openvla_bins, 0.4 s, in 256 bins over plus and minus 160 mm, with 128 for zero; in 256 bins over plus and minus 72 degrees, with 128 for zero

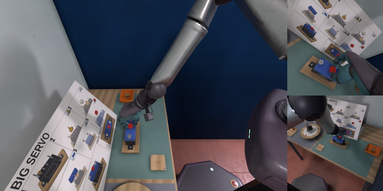R -63 136 619, 3 73 69, -100 1 3, 18, tips 15 30 124, 24 64 126, 7 62 125, -11 42 56, -22 42 51. Base. Camera 616, -3 -73 -69

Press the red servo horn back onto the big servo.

128 128 128 128 128 128 76 127 114 131 128 138 129 128 138 130 128 127 129 128 128 128 128 128 128
